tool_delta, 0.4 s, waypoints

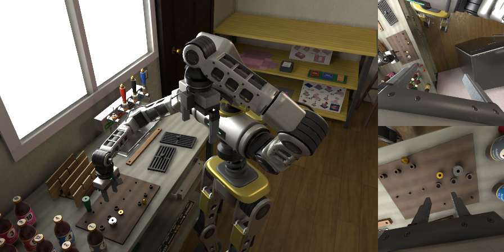R -350 1008 881, 0 100 0, -44 0 -90, 48. L 20 481 651, 0 100 0, 57 0 -82, 110. Base. Camera 1124, -1 59 81, 100 1 0

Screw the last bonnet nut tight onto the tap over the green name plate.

R541562553500500494500 L500500500 B500500500
